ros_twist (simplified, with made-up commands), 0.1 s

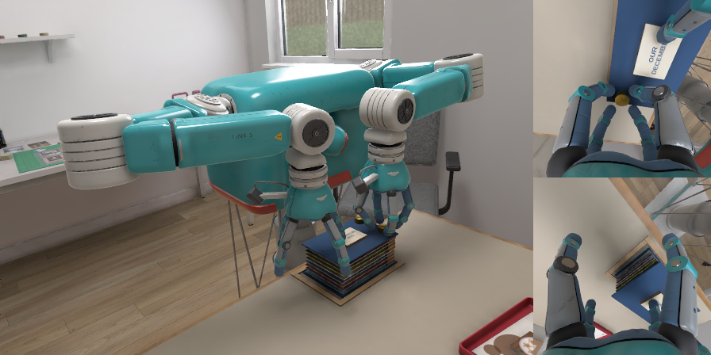R 355 -262 950, 0 1 -100, -2 100 1, 126, tips 0 -73 123, 72 0 123, 0 73 123, -72 0 123. L 381 -104 952, 1 0 -100, -58 -82 0, 31, tips 0 22 123, 22 0 123, 0 -22 123, -22 0 123. Base. Camera 780 -653 1308, -76 55 -36, 61 79 -8

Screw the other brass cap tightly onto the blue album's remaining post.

right_twist: {linear: {x: 0.000, y: 0.000, z: 0.000}, angular: {x: 0.00, y: 0.00, z: 0.00}}
right_gripper: {position: 0.117}
right_thumb: {thumb_x: 0.000, thumb_y: 0.000, thumb_z: 0.000}
right_index: {index_x: 0.000, index_y: 0.000, index_z: 0.000}
right_middle: {middle_x: 0.000, middle_y: 0.000, middle_z: 0.000}
right_ring: {ring_x: 0.000, ring_y: 0.000, ring_z: 0.000}
left_twist: {linear: {x: 0.001, y: 0.001, z: 0.004}, angular: {x: -0.03, y: -0.02, z: 2.10}}
left_gripper: {position: 0.032}
left_thumb: {thumb_x: 0.000, thumb_y: 0.000, thumb_z: 0.000}
left_index: {index_x: 0.000, index_y: 0.000, index_z: 0.000}
left_middle: {middle_x: 0.000, middle_y: 0.000, middle_z: 0.000}
left_ring: {ring_x: 0.000, ring_y: 0.000, ring_z: 0.000}
cmd_vel: {linear: {x: 0.000, y: 0.000}, angular: {z: 0.00}}
